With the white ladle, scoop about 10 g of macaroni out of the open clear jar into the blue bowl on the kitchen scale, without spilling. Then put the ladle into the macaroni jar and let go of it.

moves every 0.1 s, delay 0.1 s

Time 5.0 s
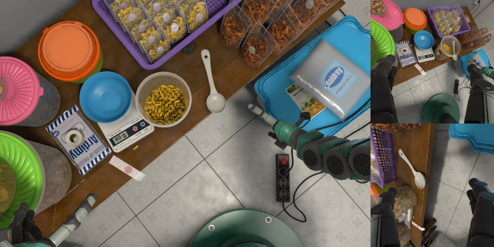C584 R562753280458579544560561448126t500425646i512574647m488574647e605637261 L442655228509576564594472519126t500575645i512426647m488426647e430554142

R481537512497509501500
R482533510497509501500
R486523509498507500500
R491515504498504500500
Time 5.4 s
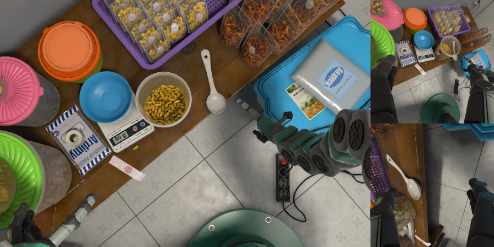C584 R555767284461581545553559439126t500425646i512574647m488574647e583648261 L442655228509576564594472519126t500575645i512426647m488426647e430554142

R495506503
R498502501500501500500
R500500500
hold
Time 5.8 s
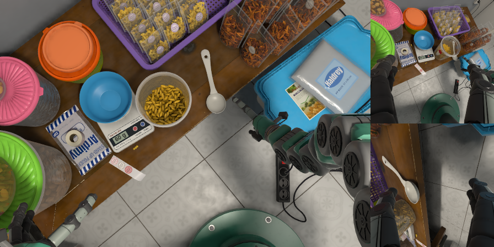C584 R554768285462581545551559438126t500425646i512574647m488574647e580649261 L442655228509576564594472519126t500575645i512426647m488426647e430554142

hold
R500501500
R499508500
R499516500
R499525499
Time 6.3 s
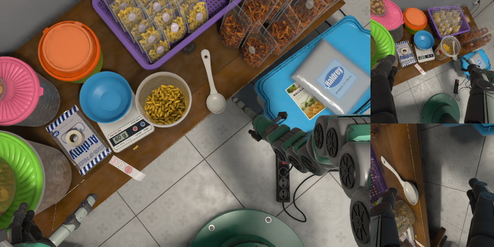C584 R554772286462581545551559438126t500425646i512574647m488574647e578652261 L442655228509576564594472519126t500575645i512426647m488426647e430554142

R499531498
R496526499
R495519499
R491510498
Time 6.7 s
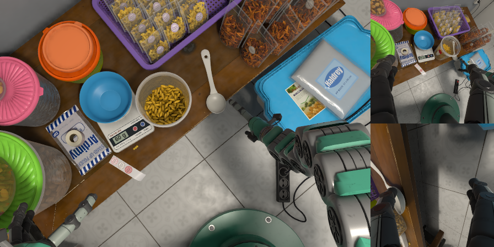C584 R552783285462581545551559438126t500425646i512574647m488574647e572663257 L442655228509576564594472519126t500575645i512426647m488426647e430554142

R487503497
R483500496
R480500494
R479500494
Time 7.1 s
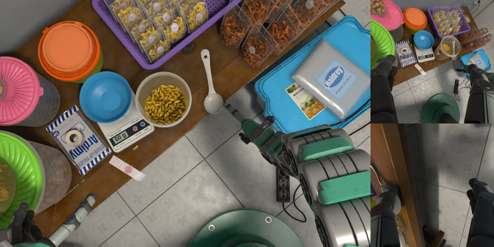C584 R546784283462581545551559438126t500425646i512574647m488574647e565664255 L442655228509576564594472519126t500575645i512426647m488426647e430554142

R479500495
R480499497
R482499498
R487496499
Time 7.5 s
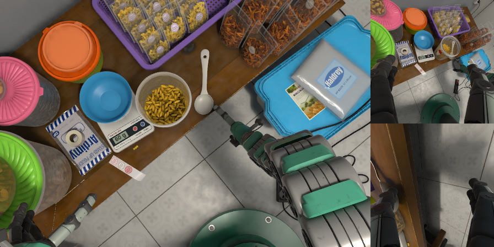C584 R537783281462581545551559438126t500425646i512574647m488574647e557664251 L442655228509576564594472519126t500575645i512426647m488426647e430554142

R492491501500500499500
R492486509498500498500
R488484518496500497500
R484487526494500495500e487478512
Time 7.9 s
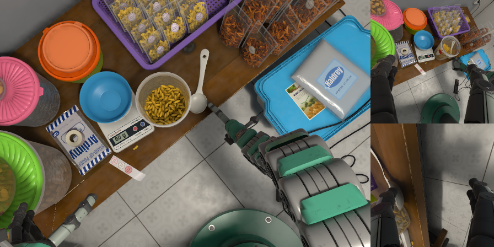C584 R533778285464583543553556436126t500425646i512574647m488574647e554657254 L442655228509576564594472519126t500575645i512426647m488426647e430554142

R479490532493500494500e483482512
R479493533493500494500
R480496532494501494500
R485500523495501495500
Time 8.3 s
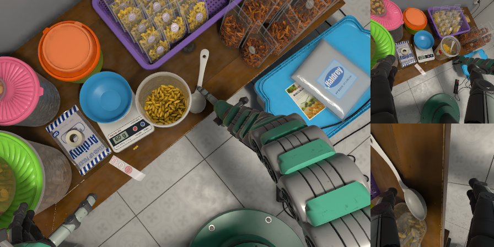C584 R525776298472590534557544431126t500425646i512574647m488574647e548652261 L442655228509576564594472519126t500575645i512426647m488426647e430554142

R490501516497500497500 L500500500
R496501507
L500500500
hold
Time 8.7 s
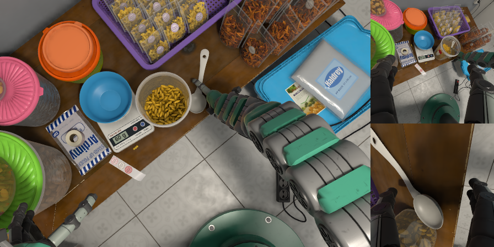C584 R523776302474591532558541430126t500425646i512574647m488574647e548652264 L442655228509576564594472519126t500575645i512426647m488426647e430554142

hold
hold
L500500500
hold
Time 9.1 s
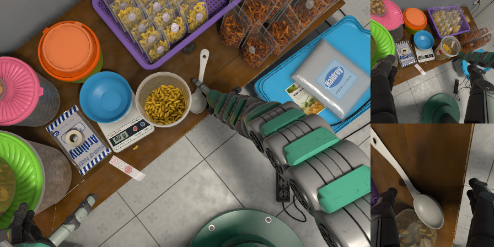C584 R523776302474591532558541430126t500425646i512574647m488574647e548652264 L442655228509576564594472519126t500575645i512426647m488426647e430554142

hold
hold
hold
hold
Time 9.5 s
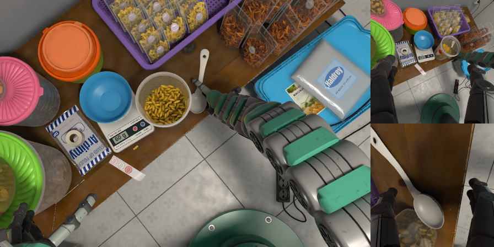C584 R523776302474591532558541430126t500425646i512574647m488574647e548652264 L442655228509576564594472519126t500575645i512426647m488426647e430554142

hold
hold
hold
hold
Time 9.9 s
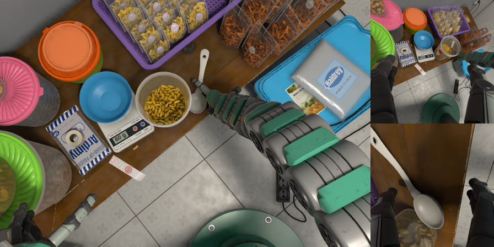C584 R523776302474591532558541430126t500425646i512574647m488574647e548652264 L442655228509576564594472519126t500575645i512426647m488426647e430554142

hold
hold
hold
R500503500499500500500
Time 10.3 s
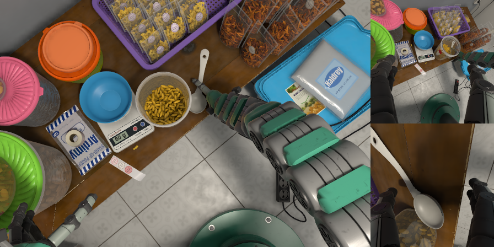C584 R522776302474591532558541430126t500425646i512574647m488574647e548652264 L442655228509576564594472519126t500575645i512426647m488426647e430554142

R500506501499500499500
R500510501499500499500
R500513499498500499500
R504513499
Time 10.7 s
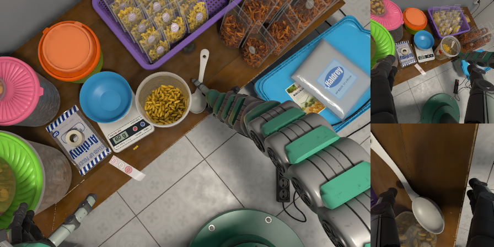C584 R522780303475592530558539429126t500425646i512574647m488574647e550656265 L442655228509576564594472519126t500575645i512426647m488426647e430554142

R506509499500501500500
R509505500502500502500
R512503501503500502500
R513502500503500502500
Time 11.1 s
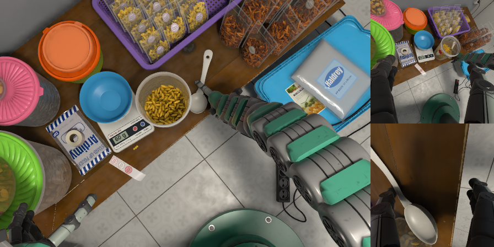C584 R526783303474591532558541429126t500425646i512574647m488574647e552659264 L442655228509576564594472519126t500575645i512426647m488426647e430554142

R513502498503500502500
R515502497503500502500e504504492
R515502496503500503500
R515502495503500502500
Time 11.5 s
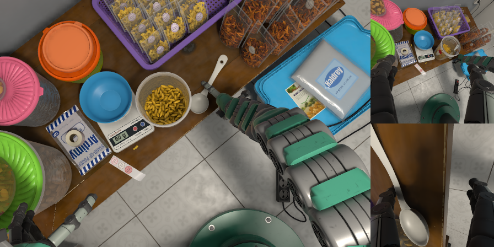C584 R532783301471589535556546431126t500425646i512574647m488574647e554660262 L442655228509576564594472519126t500575645i512426647m488426647e430554142

R514502494503500502500
R512502492503500502500
R512503490503500503500
R511503489503500503500
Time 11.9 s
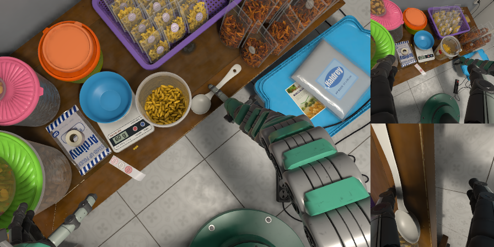C584 R537784298467586539554551433126t500425646i512574647m488574647e557662258 L442655228509576564594472519126t500575645i512426647m488426647e430554142

R510504488503500502500
R508503490503500502500
R507502490
R505501493502500501500
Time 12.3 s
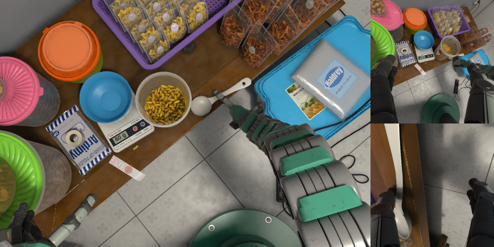C584 R541785293465584542553555435126t500425646i512574647m488574647e559665255 L442655228509576564594472519126t500575645i512426647m488426647e430554142

R503501495
hold
hold
hold
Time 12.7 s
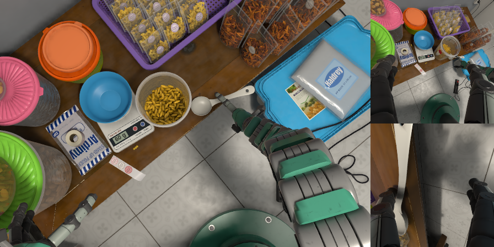C584 R542785292465583543553556436126t500425646i512574647m488574647e559665253 L442655228509576564594472519126t500575645i512426647m488426647e430554142

hold
hold
hold
hold
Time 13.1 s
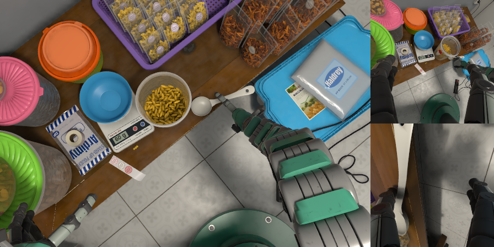C584 R542785292465583543553556436126t500425646i512574647m488574647e559665253 L442655228509576564594472519126t500575645i512426647m488426647e430554142

hold
R503497504500501501500t500501500i500499500m500499500
R507494509501501501500t500507500i500494500m500494500
R512491515502500502500t500512500i500488500m500488500
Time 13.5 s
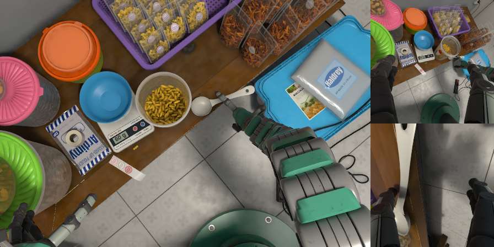C584 R543784294464582544552557436126t500427646i512572647m488572647e560665255 L442655228509576564594472519126t500575645i512426647m488426647e430554142

R516489520503500502500t500511500i500489500m500489500
R518488522503501502500t500509499i500489499m500489499
R518488522503500503500t500507500i500489500m500489500
R518488522503500503500t500506500i500489500m500489500
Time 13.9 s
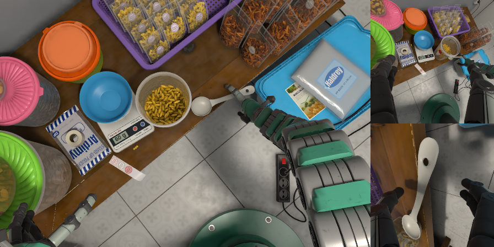C584 R550779303462579548550561438100t500440646i512557647m488557647e569662260 L442655228509576564594472519126t500575645i512426647m488426647e430554142

R517489521503500502500t500506500i500489500m500489500
R514491517502500502500t500506500i500496500m500496500
R511493512t500507500i500496500m500496500
R505496507501501501500t500508500i500497500m500497500
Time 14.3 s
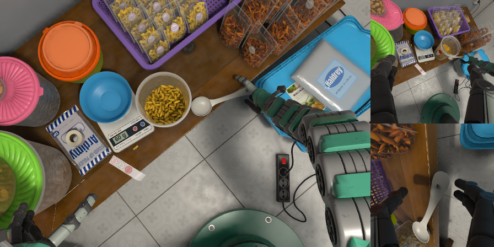C584 R556775310460577550548564440084t500447646i512548647m488548647e577660264 L442655228509576564594472519126t500575645i512426647m488426647e430554142

Rt500508501i500490500m500490500
Rt500498500i500499500m500499500
Rt500501500i500501500m500501500
Rt500507499i500493500m500493500
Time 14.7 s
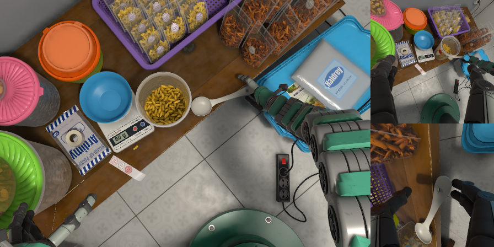C584 R557775311460576551547564440077t500451646i512544647m488544647e578660264 L442655228509576564594472519126t500575645i512426647m488426647e430554142

Rt500528500i500492500m500492500
Rt500534498
Rt500534495
Rt500532491
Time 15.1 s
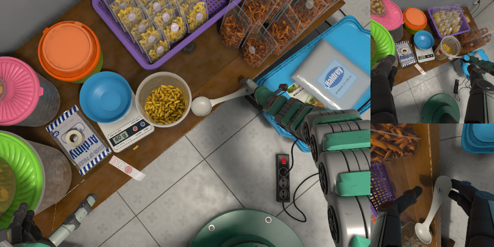C584 R557775311460576551547564440037t500483645i512537647m488537647e577660264 L442655228509576564594472519126t500575645i512426647m488426647e430554142

Rt500521493
hold
hold
hold
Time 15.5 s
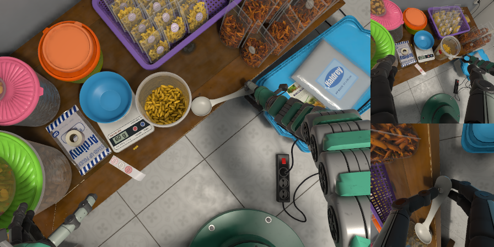C584 R557775311460576551547564440016t500504638i512537647m488537647e577660264 L442655228509576564594472519126t500575645i512426647m488426647e430554142

hold
Ri500481500m500481500
Ri500479500m500479500
Ri500479499m500479499
Ri500480497m500480497
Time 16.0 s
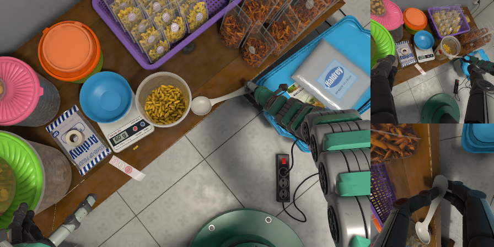C584 R557775311460576551547564440000t500504638i512520648m488519647e577660264 L442655228509576564594472519126t500575645i512426647m488426647e430554142

Rt500501499i500478494m500483496
Rt500504498i500476493m500478494
Rt500507497i500474490m500476491
Rt500511496i500472486m500475488
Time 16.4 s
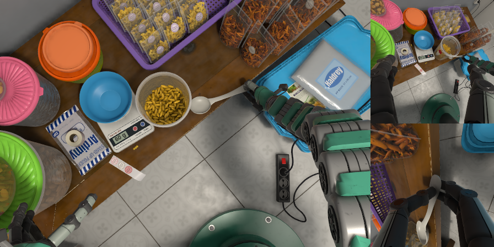C584 R557775311460576551547564440000t500498641i512512648m488510648e578660264 L442655228509576564594472519126t500575645i512426647m488426647e430554142

Rt500513494m500476487
Ri500475486m500477488
hold
hold
R503494500501500499500
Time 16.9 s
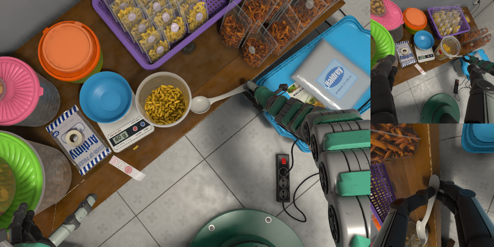C584 R557775311460576551547565440000t500497642i512511648m488509648e578660264 L442655228509576564594472519126t500575645i512426647m488426647e430554142

R505486500502499497500
R506474502505499496500
R506464503508497495500
R504455502511495494500e510462492
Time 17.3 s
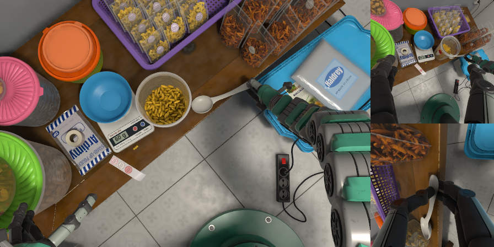C584 R560762312463574556553566447000t500497642i512510648m488509648e579650262 L442655228510576564594472519126t500575645i512426647m488426647e430554142

R500449502513493494500e521458495
R496445502514492494500e531458498
R495444501514491494500e539460499
R494444500515490494500e545465499
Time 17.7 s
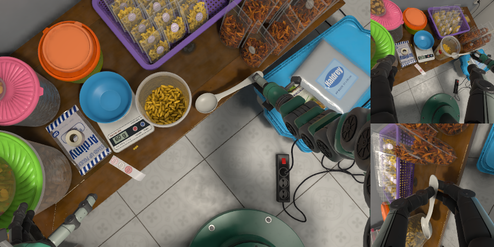C584 R559742312463567565563569465000t500497642i512510648m488509648e591633260 L442655228510576564594472519126t500575645i512426647m488426647e430554142

R493444500515490495500e547470501
R492446500514490495500e543474505
R492448501513490495500e535476508
R490450502513489495500e527477506
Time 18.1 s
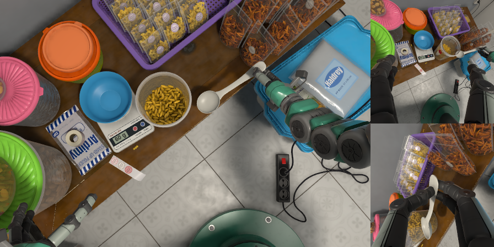C584 R554716312459555573574567491000t500497642i512510648m488509648e607621260 L442655228509576564594472519126t500575645i512426647m488426647e430554142

R484450505513486496500
R479453505512484495500
R476453506512484495500
R474454505512484495500
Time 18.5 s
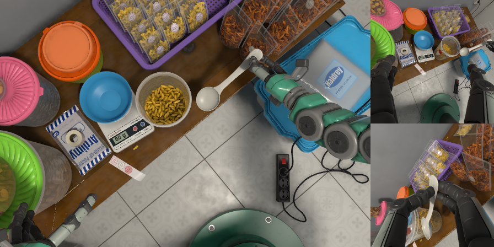C584 R546698314449547572578561515000t500497642i512510648m488509648e612609262 L442655228509576564594472519126t500575645i512426647m488426647e430554142

R474455504511484496500e500472503
R469460503511485496500
R463468504510486497500
R455479505509486497500
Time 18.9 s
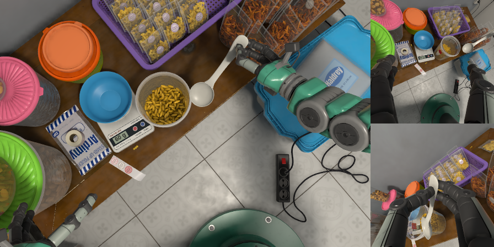C584 R532681316437540566575552541000t500497642i512510648m488509648e608598264 L442655228509576564594472519126t500575645i512426647m488426647e430554142

R449487506508486498500
R446492505508487499500
R447494504507488499500
R457496503506491499500
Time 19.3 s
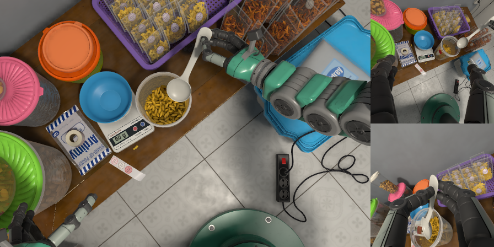C584 R510676318426535557567544561000t500497642i512510648m488509648e588595267 L442655228509576564594472519126t500575645i512426647m488426647e430554142

R470497501504494499500
R484498501
R494499500501499500500
hold
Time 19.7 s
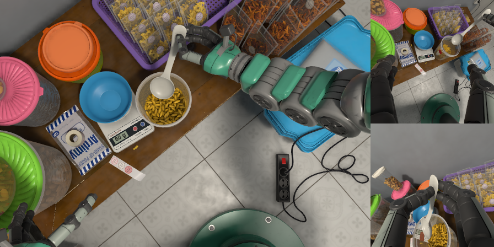C584 R501675319423534554563540566000t500497642i512510648m488509648e580595268 L442655228509576564594472519126t500575645i512426647m488426647e430554142

hold
R499507495501502498500
R497515489503505495500
R495524483505507492500
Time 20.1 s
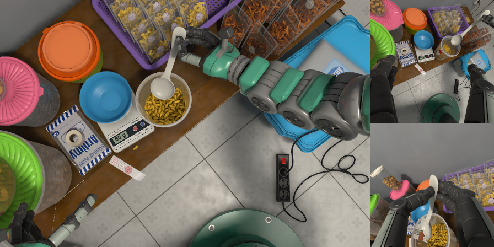C584 R501678317425535557567537565000t500497642i512510648m488509648e578597266 L442655228509576564594472519126t500575645i512426647m488426647e430554142

R494531482506509490500e470518482
R494536486505510490500
R496538491504509491500
R496535494502506494500e473527483
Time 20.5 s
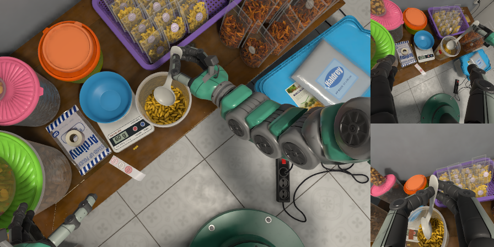C584 R499693311438540568578522558000t500497642i512510648m488509648e565606259 L442655228509576564594472519126t500575645i512426647m488426647e430554142

R496532494501504497500e480526485
R498526496499503500500e484520490
R498522495496502501500e487515494
R498519495493502502500
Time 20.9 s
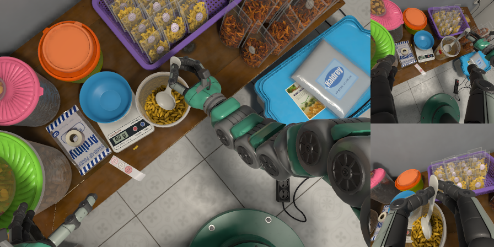C584 R498705309442542569581522554000t500497642i512510648m488509648e558615254 L442655228509576564594472519126t500575645i512426647m488426647e430554142

R497515496492502503500
R497513497491502504500
R498512497491502505500e499504497
R499512498490502505500e501504499
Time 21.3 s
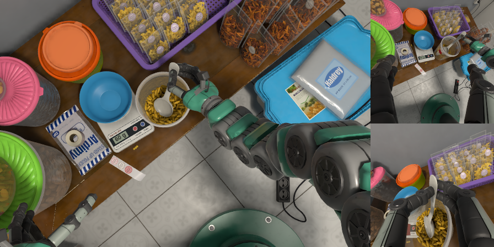C584 R497711307441547566581533549000t500497642i512509647m488510648e555618254 L442655228509576564594472519126t500575645i512426647m488426647e430554142

R499512497489501505500e501503504
R498510495489500506500
R498509494490500506500
R498507495491500505500 L500500500
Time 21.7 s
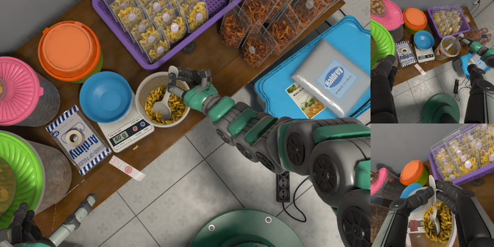C584 R496715306437551559577548541000t500496642i512508647m488511649e556619256 L442655228509576564594472519126t500575645i512426647m488426647e430554142

R499504496492500504500
R502501502491499506500
R505499509491497507500
R507496512492496508500
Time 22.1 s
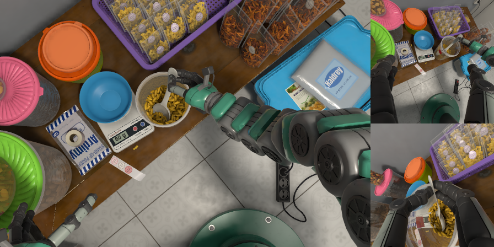C584 R496715307432552552573558537000t500496643i512507646m488512649e559618261 L442655228509576564594472519126t500575645i512426647m488426647e430554142

R508493512493495508500
R508491513493495508500i500480489
R508491514493495509500
R508491515491497509500t500516491
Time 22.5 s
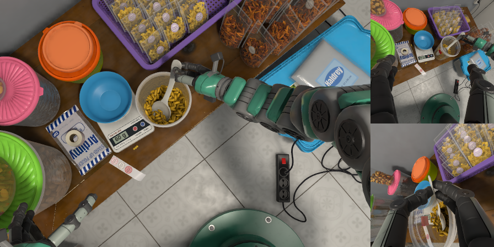C584 R499712312423548542563569536000t500495643i512507646m488511649e567618270 L442655228509576564594472519126t500575645i512426647m488426647e430554142

R509492516488499508500
R508495517485499508500
R508499518485500508500
R509502519485500507500
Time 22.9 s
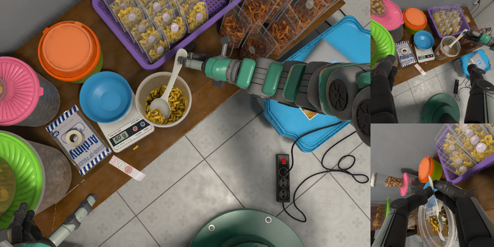C584 R503710319418546532554581522000t500495643i512507646m488511648e574619278 L442655228509576564594472519126t500575645i512426647m488426647e430554142

R510505520485500507500
R511506523486500507500
R512507523486500507500
R510508520485501507500
